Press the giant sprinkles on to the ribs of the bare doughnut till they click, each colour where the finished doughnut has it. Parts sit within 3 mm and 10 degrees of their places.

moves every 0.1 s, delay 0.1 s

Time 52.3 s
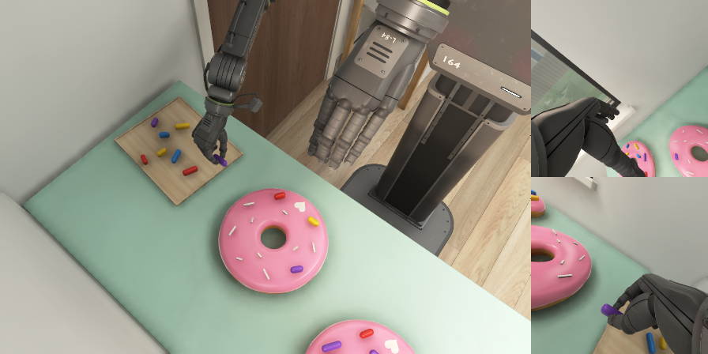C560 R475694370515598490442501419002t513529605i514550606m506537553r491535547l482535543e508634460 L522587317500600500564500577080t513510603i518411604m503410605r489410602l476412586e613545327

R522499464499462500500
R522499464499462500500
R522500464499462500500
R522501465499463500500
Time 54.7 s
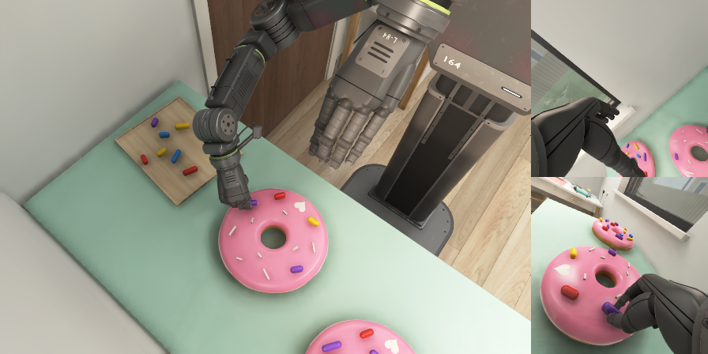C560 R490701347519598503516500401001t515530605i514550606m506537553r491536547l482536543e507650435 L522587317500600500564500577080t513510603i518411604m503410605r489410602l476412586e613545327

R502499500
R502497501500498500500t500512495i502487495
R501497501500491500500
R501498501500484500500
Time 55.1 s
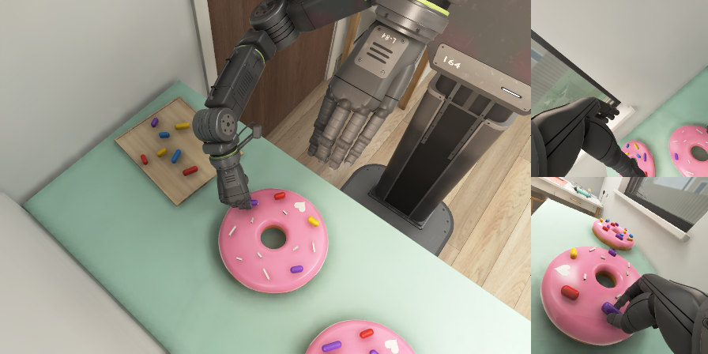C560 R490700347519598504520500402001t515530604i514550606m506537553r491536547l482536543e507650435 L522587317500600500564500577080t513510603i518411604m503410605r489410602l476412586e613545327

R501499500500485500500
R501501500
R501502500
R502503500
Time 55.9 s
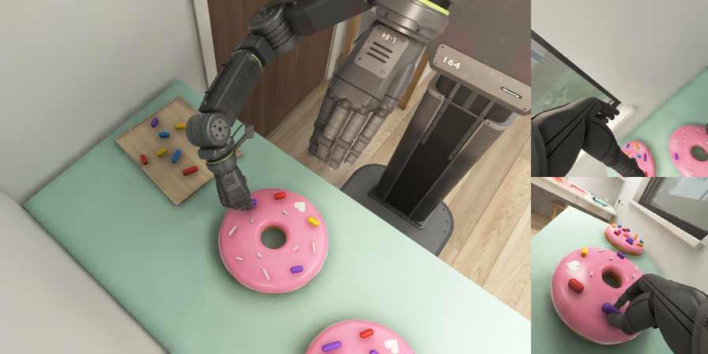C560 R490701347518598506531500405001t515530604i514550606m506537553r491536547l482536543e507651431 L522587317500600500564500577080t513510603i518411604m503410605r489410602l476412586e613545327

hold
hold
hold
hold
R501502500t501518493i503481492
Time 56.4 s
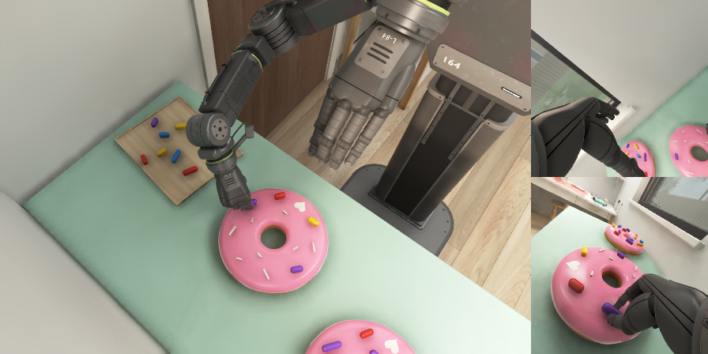C560 R490702347518598506531500405001t514530604i514550606m506537553r491536547l482536543e507651431 L522587317500600500564500577080t513510603i518411604m503410605r489410602l476412586e613545327

R501505500t501523490i503476489
R502507500i504476489
R502508500t501523490
R502508501
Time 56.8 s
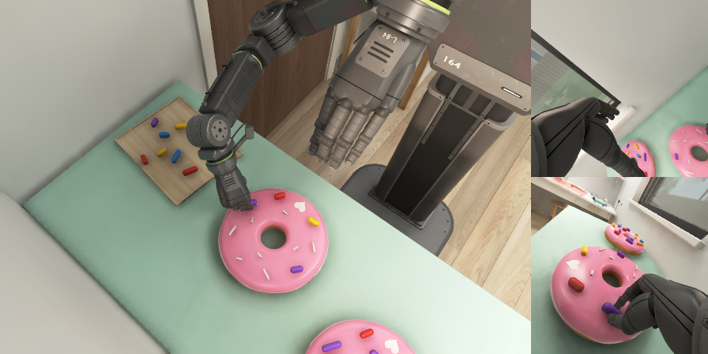C560 R490702347518598506531500405001t515530604i514549605m506537553r491536547l482536543e507651431 L522587317500600500564500577080t513510603i518411604m503410605r489410602l476412586e613545327

hold
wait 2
R501502501t500512496i501488496
R501497501t500501500i500500501
R502496501t500499500i500501500
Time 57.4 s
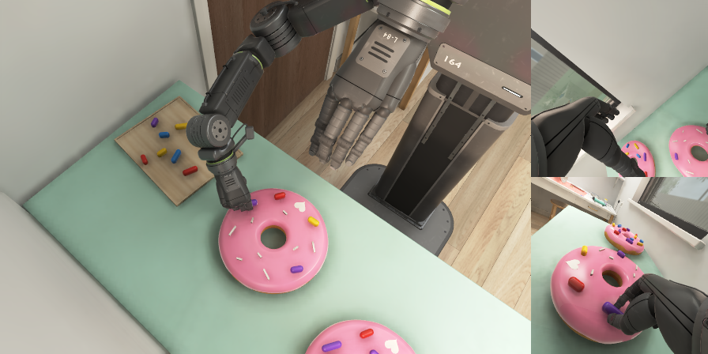C560 R490702347518598506531500405001t515530604i514550606m506537553r491536547l482536543e507651431 L522587317500600500564500577080t513510603i518411604m503410605r489410602l476412586e613545327

R502494500500500501500t500498500i500501500
R502485501499501503500t500498500i500501499
R499476506498502505500t500497500i500502499
R486474522497503507500t499495500i500505499m500499503r500500502l500499503
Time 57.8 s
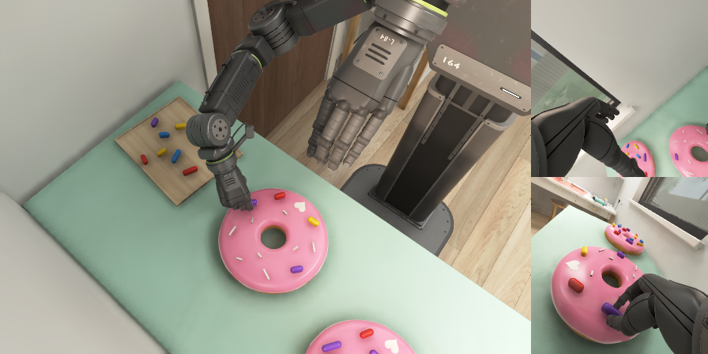C560 R490700348517598506530500405005t515527604i514552606m506537553r491536547l482536543e506650433 L521587317500600500564500577080t513510603i518411604m503410605r489410602l476412586e613545327

R472478541497503508500i499505500m500500505r500499503
R461486556498503508500t499497500m500500506r500498506
R456492562498503508500t499498500i499501500m500500505l501499504
R454497565498503508500m499500504r500500503l500499503
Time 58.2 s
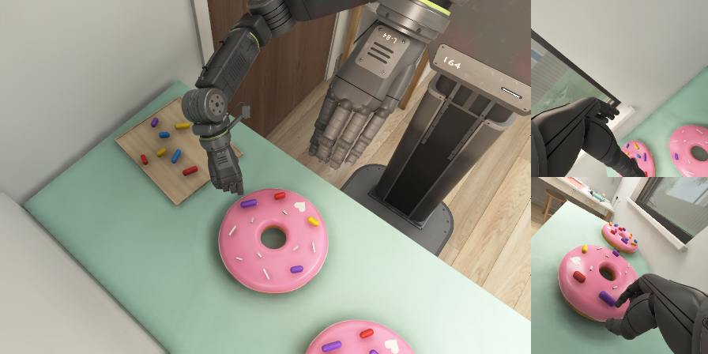C560 R481694360509600502527500404012t514523604i513557605m506537559r492534552l481534546e506642446 L522587317500600500564500577080t513510603i518411604m503410605r489410602l476412586e613545327

R454498566498503508500t499499500r500500502
R454498566498503509500m500500502r500500502l500500501e502473531
R453498566498503509500e502474526
R453500566499503509500m500500501l501500501
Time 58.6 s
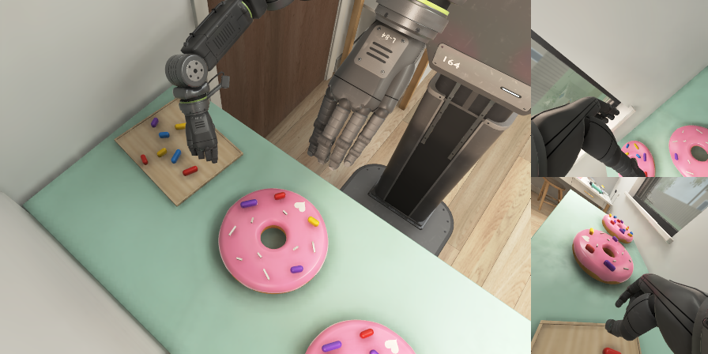C560 R466694380500600499524499403013t513522604i513557605m505537562r492534555l481534549e507634457 L522587317500600500564500577080t513510603i518411604m503410605r489410602l476412586e613545327

R453502566499503509500
R455511564499503509500
R459521559499503509500l500499501
R470531545499503509500
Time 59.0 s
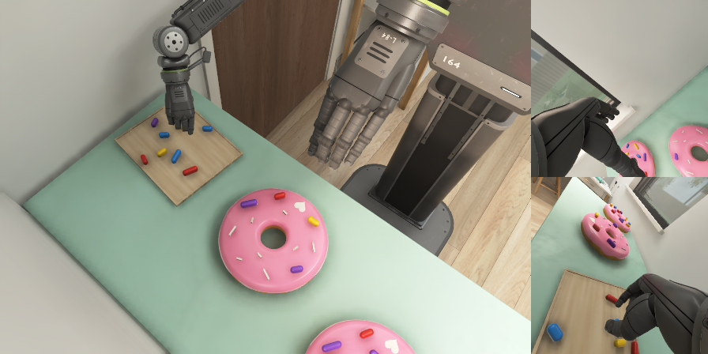C560 R450695401491600497521499402013t513522604i513557605m505537562r492534555l482533549e508632461 L522587317500600500564500577080t513510603i518411604m503410605r489410602l476412586e613545327

R482535530499503508500
R493528515500503506500
R498518507500502504500
R501508502
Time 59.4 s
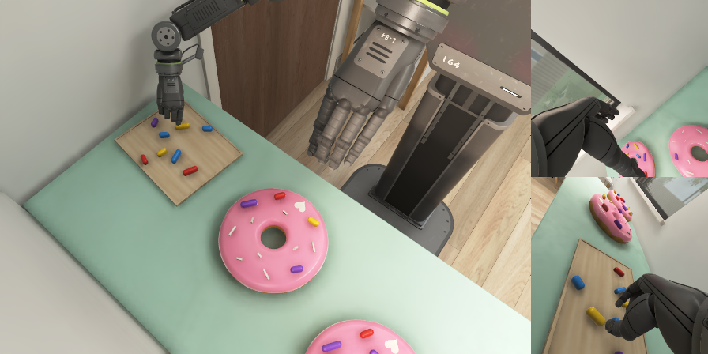C560 R443705411483598496518499402013t513521604i513557605m505537562r492534555l482533550e509637459 L522587317500600500564500577080t513510603i518411604m503410605r489410602l476412586e613545327

hold
hold
R502500500
hold
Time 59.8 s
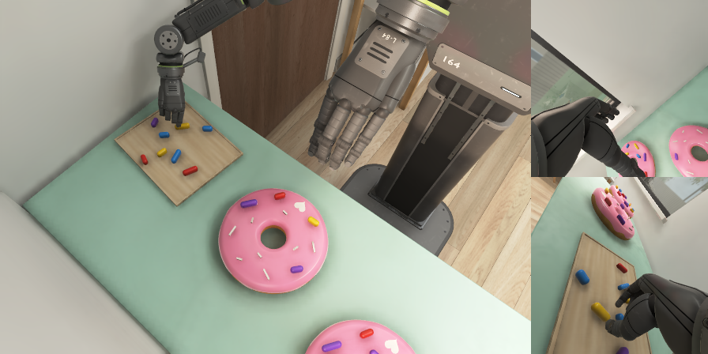C560 R443707411482598496517500401013t513521604i513557605m505537562r492534555l482533550e510638459 L522587317500600500564500577080t513510603i518411604m503410605r489410602l476412586e613545327

hold
R506504500
R509510500500501501500
R509514501
R507515500t500503500i500498500
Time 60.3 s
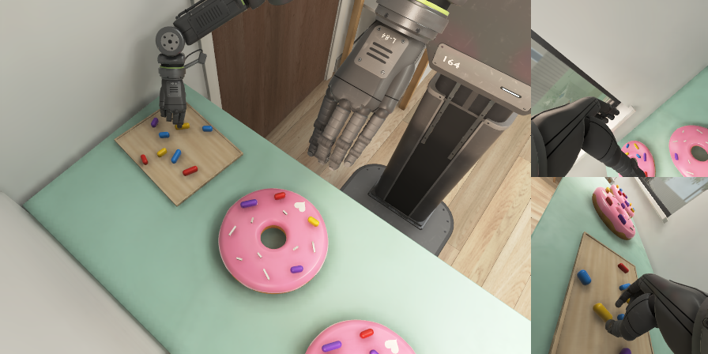C560 R445709411481598497516500401013t513521604i513557605m505537562r492534555l482533550e511639460 L522587317500600500564500577080t513510603i518411604m503410605r489410602l476412586e613545327

R504512500t500505500i500496500
R502507500i500496500
R502503500t500504500i500496500
Rt499504500i500495500
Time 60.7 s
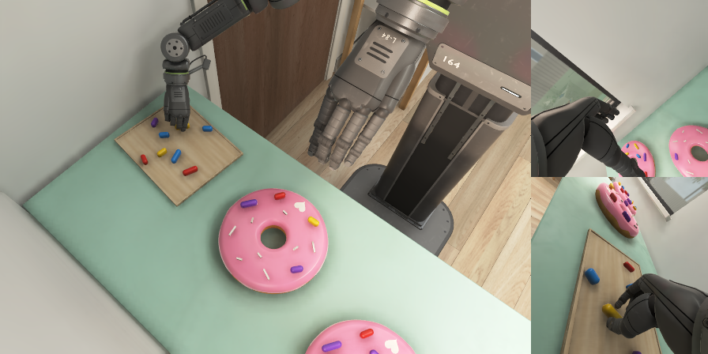C560 R445712411481598497516500401007t513526604i513554605m505537562r492534555l482533550e511641459 L522587317500600500564500577080t513510603i518411604m503410605r489410602l476412586e613545327

Rt499504500i500495500
Rt500504500i501495500
Rt501504499i501496499
Rt501508497i501492497m500500498r500500498l501501498
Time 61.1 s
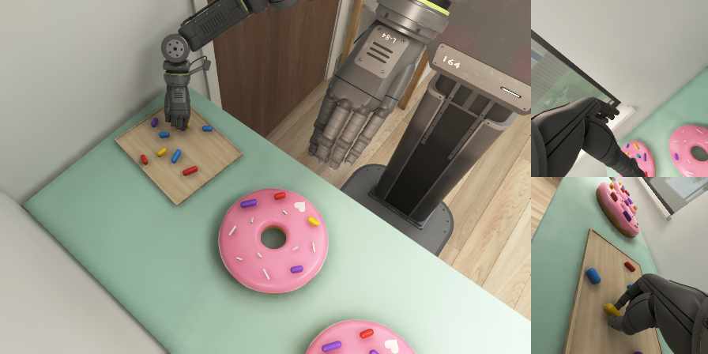C560 R445713411481598497516500401003t512528605i513551606m505537562r492534555l482533550e511641459 L522587317500600500564500577080t513510603i518411604m503410605r489410602l476412586e613545327

Rt502512495i502488495m500500497
Rr500500497l501500498
R501497500500499500500t501513496m500500497l500500498
R502488501500495500500r500500498l500500498
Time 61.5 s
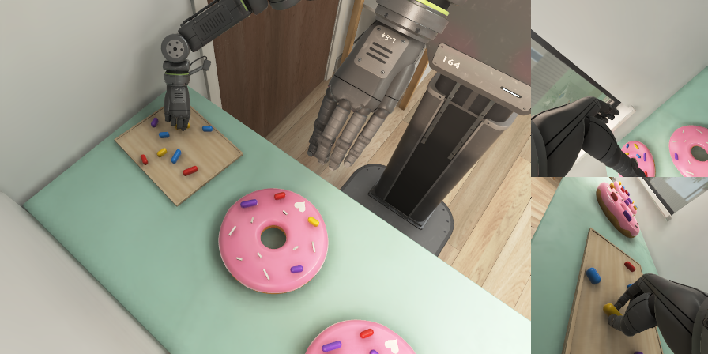C560 R445713411481598497516500401002t513529604i514550605m505537560r492534553l483533548e511641459 L522587317500600500564500577080t513510603i518411604m503410605r489410602l476412586e613545327

R502475499500490500500m500500497r500500498l500500498
R506458491500486500500e491477505
R511446480500484500500t502512496i501488496m500500497r500500498l500501498
R520451463500483500500
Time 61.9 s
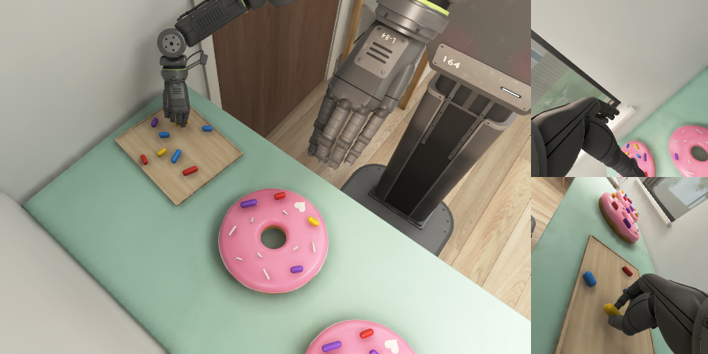C560 R446705409481598495526500404001t513529604i514550605m505537557r492534551l482533546e509635460 L522587317500600500564500577080t513510603i518411604m503410605r489410602l476412586e613545327

R527464448500483500500m500500498r500501498l500501498
R533480437500483500500
R535490430500483500500m500501498r500501498
R536495428500483500500
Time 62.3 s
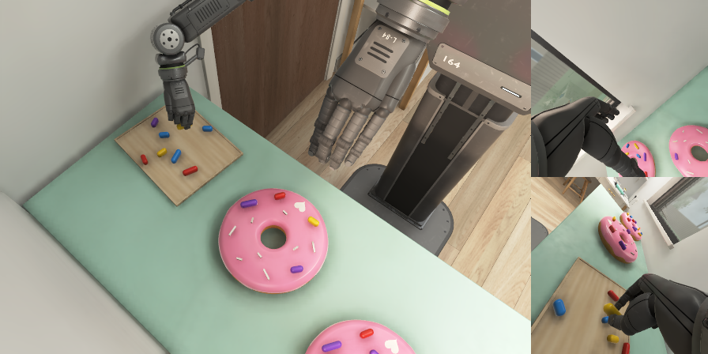C560 R454694393483598492544500410001t513529604i513550605m505537554r492535548l482534544e507635457 L522587317500600500564500577080t513510603i518411604m503410605r489410602l476412586e613545327

R536497427500483500500
R536497427499483500500
R536498426499483500500e491517450
R536498426499483500500e490510447
